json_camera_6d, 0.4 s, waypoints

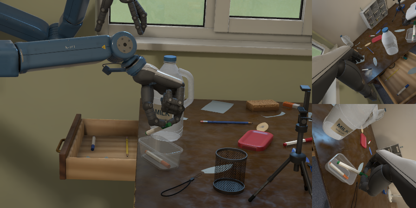R 35 69 1534, 18 98 -8, 85 -12 52, 0, tips 25 52 154, 26 80 156, 9 64 89, -14 61 79, -31 60 72. L -139 -286 1976, -4 95 29, -99 -8 12, 136, tips 21 15 175, 30 -148 177, 6 -149 178, -18 -150 173, -40 -147 146. Camera 1442, 4 -96 -29
{"right": {"position": [0.035, 0.069, 1.534], "rotation": [-0.501, 0.159, 0.851, 0.846, -0.117, 0.520], "gripper": 0.000, "thumb": [0.025, 0.052, 0.154], "index": [0.026, 0.080, 0.156], "middle": [0.009, 0.064, 0.089], "ring": [-0.014, 0.061, 0.079], "little": [-0.031, 0.060, 0.072]}, "left": {"position": [-0.139, -0.286, 1.976], "rotation": [-0.133, 0.286, -0.949, -0.990, -0.078, 0.116], "gripper": 0.136, "thumb": [0.021, 0.015, 0.175], "index": [0.030, -0.148, 0.177], "middle": [0.006, -0.149, 0.178], "ring": [-0.018, -0.150, 0.173], "little": [-0.040, -0.147, 0.146]}}

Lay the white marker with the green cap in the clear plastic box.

{"right": {"position": [0.037, 0.083, 1.542], "rotation": [-0.498, 0.158, 0.853, 0.848, -0.116, 0.517], "gripper": 0.000, "thumb": [0.026, 0.058, 0.151], "index": [0.027, 0.076, 0.154], "middle": [0.009, 0.064, 0.089], "ring": [-0.014, 0.061, 0.079], "little": [-0.031, 0.059, 0.072]}, "left": {"position": [-0.139, -0.287, 1.976], "rotation": [-0.134, 0.287, -0.949, -0.990, -0.077, 0.116], "gripper": 0.136, "thumb": [0.021, 0.015, 0.175], "index": [0.030, -0.148, 0.177], "middle": [0.006, -0.149, 0.178], "ring": [-0.018, -0.150, 0.173], "little": [-0.040, -0.147, 0.146]}}
